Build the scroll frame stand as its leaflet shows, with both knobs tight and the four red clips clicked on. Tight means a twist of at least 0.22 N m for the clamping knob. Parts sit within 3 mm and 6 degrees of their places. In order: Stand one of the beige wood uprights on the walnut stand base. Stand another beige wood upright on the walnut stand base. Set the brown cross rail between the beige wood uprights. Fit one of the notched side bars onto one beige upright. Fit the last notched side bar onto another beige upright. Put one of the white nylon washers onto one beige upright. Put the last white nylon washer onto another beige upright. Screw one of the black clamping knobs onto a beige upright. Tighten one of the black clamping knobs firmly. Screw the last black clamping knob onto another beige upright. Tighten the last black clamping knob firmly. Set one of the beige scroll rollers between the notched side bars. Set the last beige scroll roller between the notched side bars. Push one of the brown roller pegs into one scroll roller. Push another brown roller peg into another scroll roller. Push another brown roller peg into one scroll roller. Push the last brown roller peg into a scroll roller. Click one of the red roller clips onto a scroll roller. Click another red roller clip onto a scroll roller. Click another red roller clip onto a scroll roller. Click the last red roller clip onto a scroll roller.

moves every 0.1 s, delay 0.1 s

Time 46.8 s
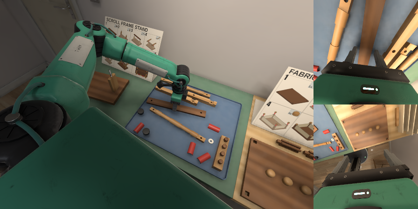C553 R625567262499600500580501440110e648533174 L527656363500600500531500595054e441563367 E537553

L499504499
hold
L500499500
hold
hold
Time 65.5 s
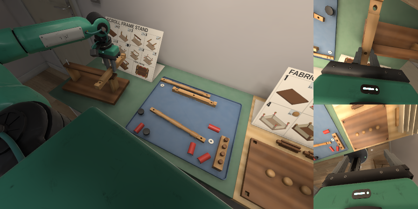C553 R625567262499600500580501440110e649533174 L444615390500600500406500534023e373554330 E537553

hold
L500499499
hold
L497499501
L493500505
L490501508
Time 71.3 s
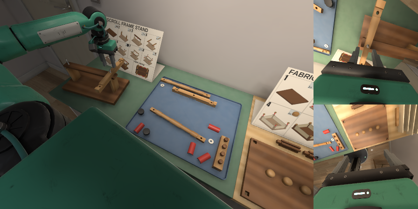C553 R625567262499600500580501440110e649533175 L444610394500600500403500523038e375554331 E537553

L552500493500484500500
L551500493500484500500
L551503491500484500500
L551504492500484500500
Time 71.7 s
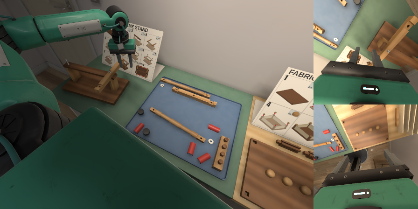C553 R625567262499600500580501440110e649533174 L466610391500600500400500498038e386550343 E537553

L552506493500484499500
L552508493501483499500
L550509493501483500500e543493524
L550511493500484500500
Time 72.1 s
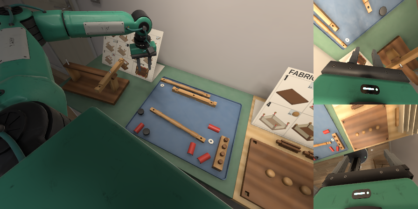C553 R625567262499600500580501440110e649533174 L488613388500600500404500473038e402547355 E537553

L550512493500484499500
L549515493501484500500
L548516494501484500500
L548517493500484499500
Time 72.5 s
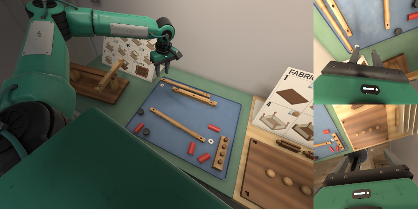C553 R625567262499600500580501440110e648533174 L510619386500600500413500451038e421546364 E537553

L547519493500484499500
L546520494501484499500e551508508
L546521494501484500500e551508505
L546521494501484500500
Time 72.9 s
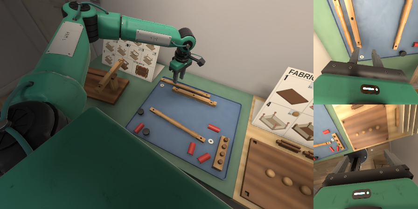C553 R625567262499600500580501440110e648533174 L531628383500600500428500431038e442550368 E537553

L544521494501485499500
L536521495501487499500
L526522496500489499500
L514520498500492499500
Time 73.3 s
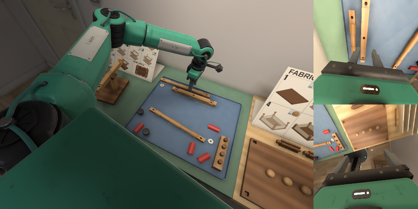C553 R625567262499600500580501440110e648533174 L550637381499600500445500416038e461555368 E537553

L505516499501496499500
L499509500501498500500
L499503499
L499500499
